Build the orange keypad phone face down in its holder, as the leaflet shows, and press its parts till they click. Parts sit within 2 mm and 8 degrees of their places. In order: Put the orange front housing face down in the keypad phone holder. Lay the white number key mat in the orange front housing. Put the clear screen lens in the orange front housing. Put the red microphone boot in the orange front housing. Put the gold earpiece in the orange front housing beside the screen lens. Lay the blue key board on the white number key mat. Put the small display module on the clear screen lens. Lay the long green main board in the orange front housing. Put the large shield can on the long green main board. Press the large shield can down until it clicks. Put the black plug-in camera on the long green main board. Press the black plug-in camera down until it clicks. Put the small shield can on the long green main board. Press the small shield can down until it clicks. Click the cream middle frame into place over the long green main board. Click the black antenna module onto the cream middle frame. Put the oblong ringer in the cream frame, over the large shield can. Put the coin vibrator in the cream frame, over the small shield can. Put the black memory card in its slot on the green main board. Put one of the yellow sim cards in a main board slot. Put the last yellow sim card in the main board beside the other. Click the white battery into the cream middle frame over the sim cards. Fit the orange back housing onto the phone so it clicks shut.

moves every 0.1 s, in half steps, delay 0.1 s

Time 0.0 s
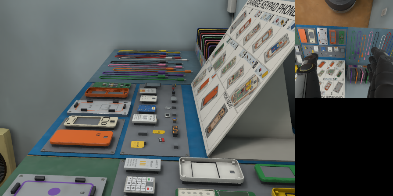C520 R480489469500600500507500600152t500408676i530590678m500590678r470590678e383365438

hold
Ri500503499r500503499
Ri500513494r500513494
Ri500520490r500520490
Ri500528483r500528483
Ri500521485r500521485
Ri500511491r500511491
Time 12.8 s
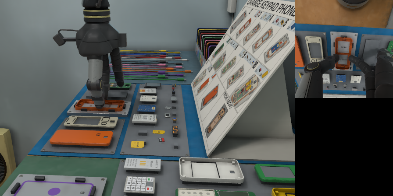C520 R472562423500600500506500600028t500474676i530610669m500525678r470610669e407397412

Rt500497500i500505496r500505496
Rt500497500i500505496r500505496
Rt500497500i500505496r500505496
Rt500497501i500505496r500505496
R500500500i500504496r500504496
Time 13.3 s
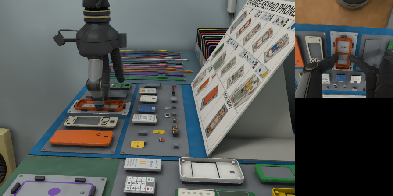C520 R472562423500600500506500600032t500471675i530621660m500526678r470621660e407397412

R500496500
R500490500i500504496r500504496
R498484501
R498482501t500501500
R500480500
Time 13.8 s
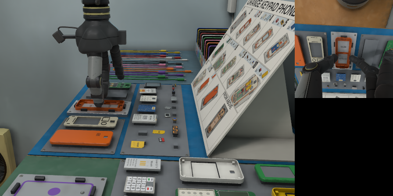C520 R471559423500600500506500600034t500470676i530621660m500527678r470621660e406395412

R502482499
R500486500
R500492500i500505496r500505496
hold
Ri500503497r500503497
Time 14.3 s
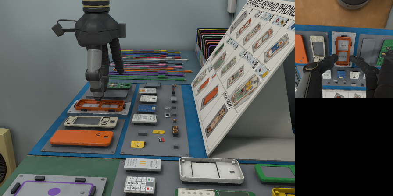C520 R472556423500600500506500600033t500470676i530624658m500527678r470624658e404393412

hold
hold
R519500507499500502500t500504500m500497500
R537500515500500506500t500507498i500497502m500490497r500497502
R558502523501500510500t500502500i500499501m500499500r500499501
R568502527502502514500t500503499m500497499
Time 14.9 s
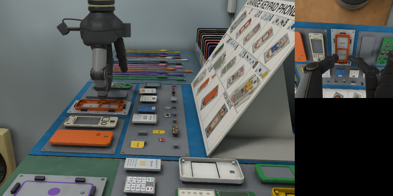C520 R475556425498600500506500600027t500473676i530624657m500523677r470624657e406395413

R574502529502502514500t500500501m500503502
R574502529500500515500
R574502529499500513500
R572502528501500512500
R560502523501500510500
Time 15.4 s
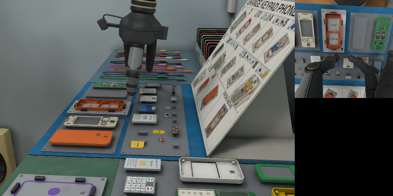C520 R493556432485599501507500600026t500475676i530624657m500524678r470624657e418410417

R542502516500500506500
R525500510499500502500
R514500505
R507500502500500500500
R502500499
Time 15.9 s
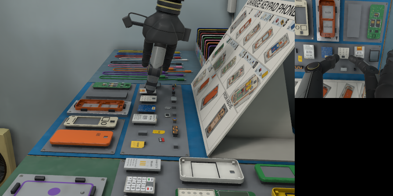C520 R503557436480598501507501600026t500475676i530624657m500524678r470624657e424421422

hold
R500500500
hold
hold
R500500500
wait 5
R500510500
R500518500501500502500
R500524500
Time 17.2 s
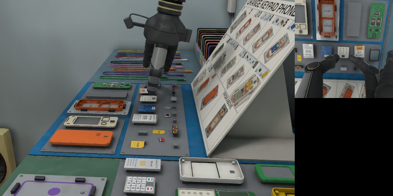C520 R504559436479598501507500600026t500475676i530624657m500524678r470624657e425423422

R501522502
R501518502
R500512500
R500508500
hold
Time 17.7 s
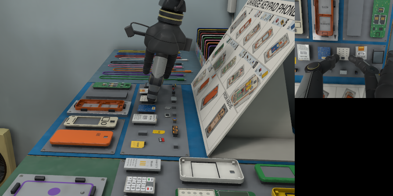C520 R504563436479598501507500600026t500475676i530624657m500524678r470624657e426425422

hold
hold
Rt500504500m500496500
Rt500506500m500494500
Rt500506500m500494500
Rt500502499m500498499
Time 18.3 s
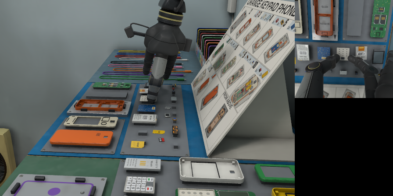C520 R504563436479598501507500600019t500478676i530624657m500520678r470624657e426426422

Rt500502499i500499501m500498499r500499501
Ri500498502r500498502
Ri500497503r500497503
Ri500498502r500498502
hold
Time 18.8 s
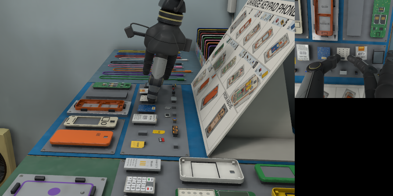C520 R504563436479598501507500600018t500479676i530623659m500520678r470623659e426426422

hold
R500496500m500497499
R500492500
R500484500
R495478497
R475474492500500494500
